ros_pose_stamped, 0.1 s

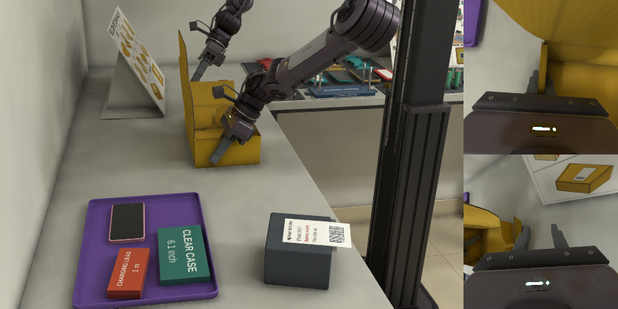R 462 -289 100, 54 36 -76, 7 -92 -39, 42. L 448 107 28, 56 2 -83, 3 -100 0, 9. Base. Camera 580 1328 594, -13 -90 -42, -99 14 0
right_pose: {position: {x: 0.4624, y: -0.2892, z: 0.1002}, orientation: {x: -0.937, y: 0.026, z: -0.284, w: 0.202}}
right_gripper: {position: 0.0424}
left_pose: {position: {x: 0.4482, y: 0.1065, z: 0.0277}, orientation: {x: -0.956, y: -0.015, z: -0.293, w: 0.005}}
left_gripper: {position: 0.0093}
base: {forward: 0.0000, left: 0.0000, turn_left: 0.000}

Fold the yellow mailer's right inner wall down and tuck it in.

right_pose: {position: {x: 0.4662, y: -0.2725, z: 0.0690}, orientation: {x: -0.930, y: 0.052, z: -0.285, w: 0.226}}
left_pose: {position: {x: 0.4485, y: 0.1067, z: 0.0252}, orientation: {x: -0.954, y: -0.017, z: -0.300, w: 0.005}}
left_gripper: {position: 0.0073}
